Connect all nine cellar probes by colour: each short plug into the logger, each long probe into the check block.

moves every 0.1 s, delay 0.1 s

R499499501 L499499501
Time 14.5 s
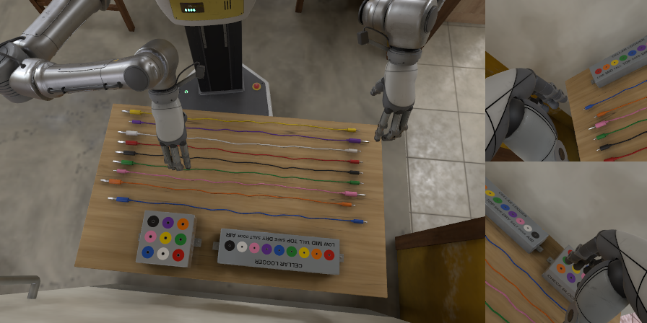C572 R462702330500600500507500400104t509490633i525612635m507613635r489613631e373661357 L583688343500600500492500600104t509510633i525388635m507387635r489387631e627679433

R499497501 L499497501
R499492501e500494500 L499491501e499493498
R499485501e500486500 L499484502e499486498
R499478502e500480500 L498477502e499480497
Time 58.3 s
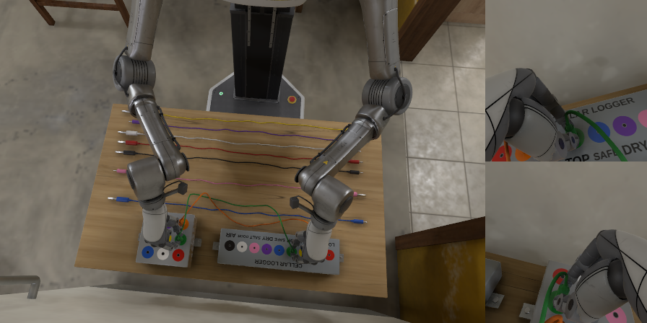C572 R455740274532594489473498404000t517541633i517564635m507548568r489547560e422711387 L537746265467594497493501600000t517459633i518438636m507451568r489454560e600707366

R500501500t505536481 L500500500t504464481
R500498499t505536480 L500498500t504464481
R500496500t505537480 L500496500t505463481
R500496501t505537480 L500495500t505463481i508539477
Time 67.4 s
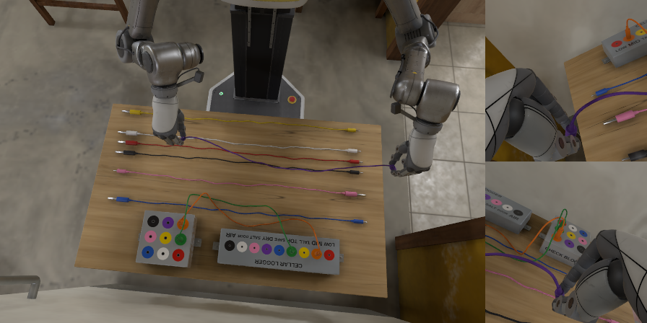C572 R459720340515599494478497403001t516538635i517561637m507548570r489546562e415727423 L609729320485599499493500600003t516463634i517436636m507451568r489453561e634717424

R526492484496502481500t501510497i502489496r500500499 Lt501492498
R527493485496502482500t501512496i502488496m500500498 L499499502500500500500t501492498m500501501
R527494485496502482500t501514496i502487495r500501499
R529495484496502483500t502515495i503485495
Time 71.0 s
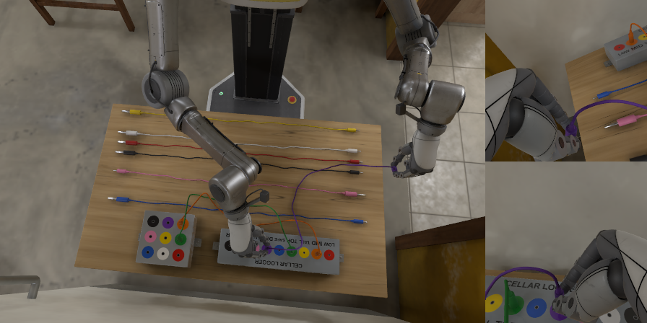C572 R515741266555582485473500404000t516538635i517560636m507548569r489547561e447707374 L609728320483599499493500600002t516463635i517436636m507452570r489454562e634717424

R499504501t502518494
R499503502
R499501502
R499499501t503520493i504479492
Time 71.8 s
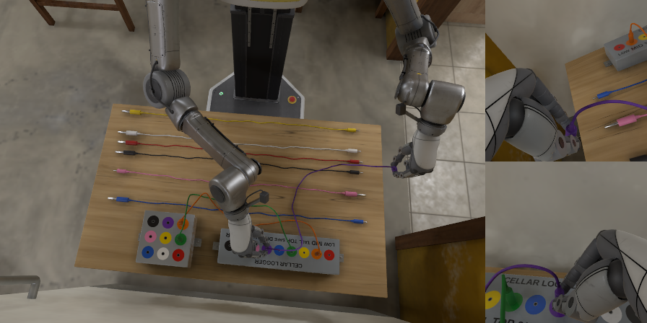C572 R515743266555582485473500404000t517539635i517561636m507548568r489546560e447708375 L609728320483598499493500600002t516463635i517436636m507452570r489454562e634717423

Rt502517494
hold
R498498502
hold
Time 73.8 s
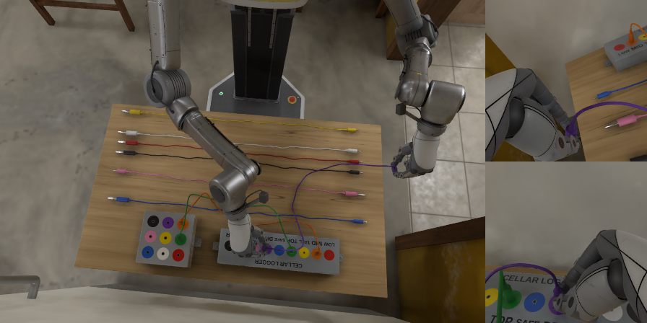C572 R515745267555582484473499404000t517539635i518560636m507548567r489546560e448709376 L609728320483598499493500600002t516463635i517436636m507453570r489454563e634717423

R501498501502500506500t500499500i501501500
R503497501504500513500i500501500e510484484
R506497501505500518500t500500499
R507498501505500518500t500498500i501502500
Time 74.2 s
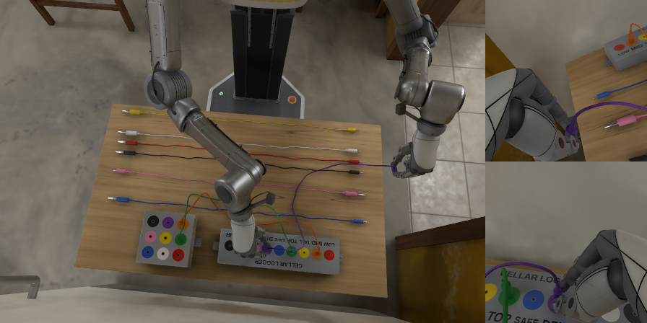C572 R516744267545588487473500404002t516538635i519563637m507548567r489546560e449706373 L609728320483599499493500600002t516463635i517436636m507453570r489454563e634717424

R505498501503500513500t499495499i500506499m500499503r500499502
Rt499494499i498506498m500499506r500499505
Rt500498500i498503499m499500507r500497507
Ri498500500m499500507r500498507
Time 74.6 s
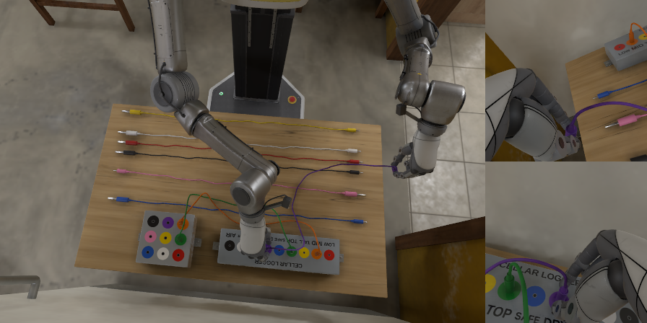C572 R517745267531595491473500404009t516533634i518569635m507547572r489545564e455701368 L609728320483598499493500600002t516463635i517436636m507453570r489454563e634717424

Ri499498500m500500506r500499505
Rt500501500m500499504r500500503
Rt500501500m500500502r500500502
Rm500500502
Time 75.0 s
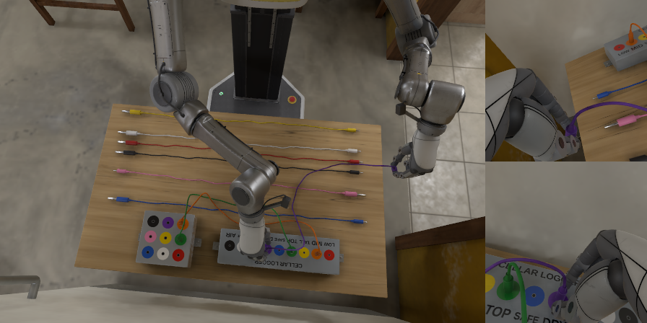C572 R517745267531595491473500404007t516534634i517567636m507547579r489543570e455701368 L609728320483598499493500600002t516463635i517436636m507453570r489454563e634717424

Rt500503500i500497500
Rt501505500i501495500
Rt501505500i501495500
R500499501t501505500i501494500
Rt500504499i500495499
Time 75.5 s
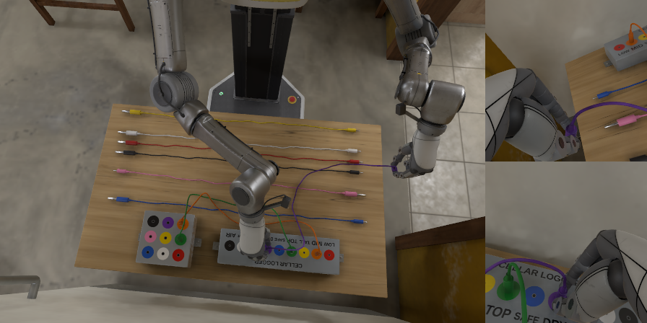C572 R517744267531595491473500404002t516538635i517564636m507547580r489543571e455701368 L609728320483599499493500600002t516463635i517436636m507453570r489454563e634717424

Rt502520493i503480492m500500498r500500498
Rt504534483i506467482m500500496r500500497
Rt505539478i508462477r500500497
R499500502t505539479m500500497r500500497
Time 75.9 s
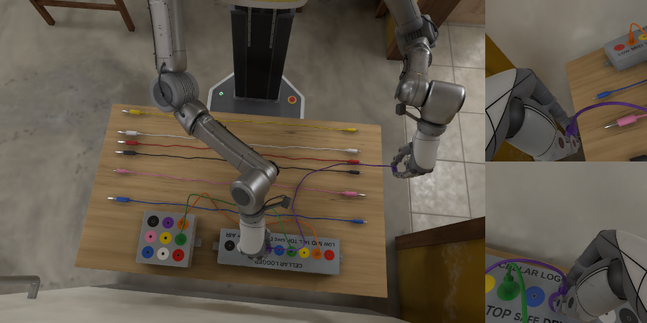C572 R517745267531595491473500404000t517540634i517562636m507547578r489543569e455701368 L609728320483599499493500600002t516463635i517436636m507453570r489454563e634717424

R499502501t505539479i508461477m500500497r500500497
R498506501t505539479m500500497r500500497
R498509502t505539479m500500497r500501497
R498512502t505539479m500500497r500501497
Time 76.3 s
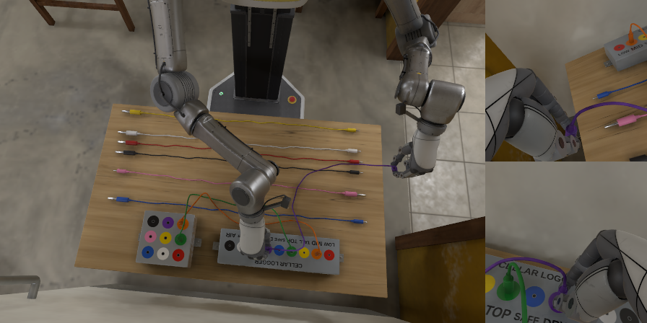C572 R517745266532594490473499404000t517541634i517562635m507547574r489543566e455701368 L609728320483599498493500600002t516463635i517436636m507453570r489454563e634717424

R498513502t505539480m500500497r500501497
R498513502t505539479m500500497r500501497
R498513502t505539479m500500497
Rt505539479m500501497r500501499
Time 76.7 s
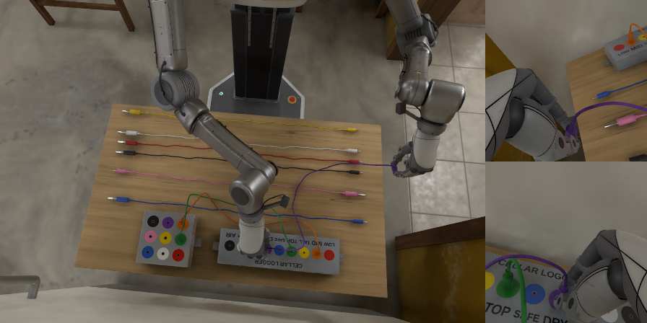C572 R517746267532594490473499404000t517541634i517562635m507547571r489545562e455702369 L609728320483598498493500600002t516463635i517436636m507453570r489454563e634717423

Rt505539479r500501499
Rt505539479
R499510502t505539479
R499504501t505539479
R499500500t505538479
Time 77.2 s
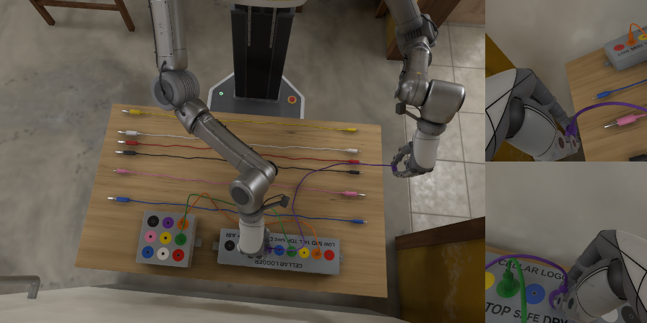C572 R517746267532594490473499404000t517541634i517562635m507548568r489546560e455702369 L609728320483598498493500600002t516463635i517436636m507453570r489454563e634717423

R499497500t505539479
R499496500t505539479
R499496500t505539479
R499496501t505539479
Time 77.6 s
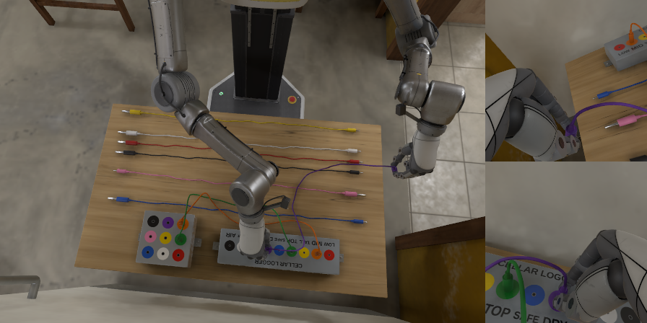C572 R517746266531595491473500404000t517540634i517562635m507548568r489546560e455701369 L609728320483598499493500600002t516463635i517436636m507453570r489454563e634717423

Rt505540478
Rt505539479
Rt505539479
Rt504534483i507466482
R499498501t502515495i503485495
R499500501t500500499i500501500
R499501501t500499500
R500500501
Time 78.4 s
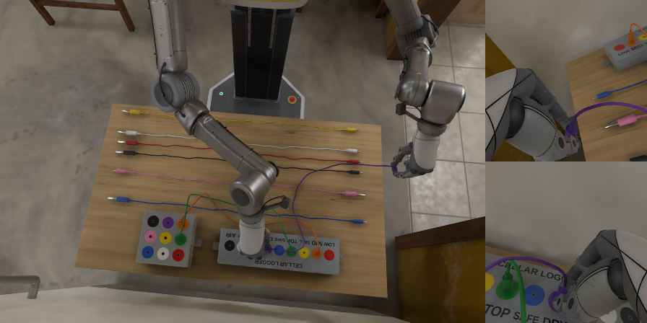C572 R517746266531595491473500404000t517539634i518563636m507548568r489546560e455701369 L609728320483599499493500600002t516463635i517436636m507453570r489454563e634717424

R499492501i500500499
R498481502t500499500i500502500e495493494
R494472504t499495499i499506499m500500502r500499502e489492493
R489468506i499506500m500499505r500499506
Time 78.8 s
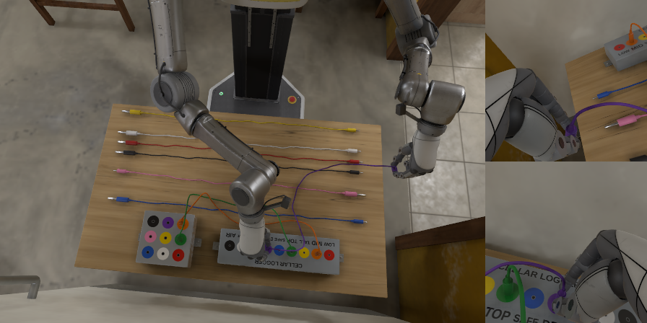C572 R517742266531594491473500404003t516537634i517564635m507548568r489546560e454700368 L609728320483598499493500600002t516463635i517436636m507453570r489454563e634717424

R482468510t499496500i499503500m500497506r500498508 L493496501
R474468515t500499501m500499507r500498507 L486494501
R466471521r500499505 L478491500500500501500
R462474525i500499500m499501505 L472489500500500502500
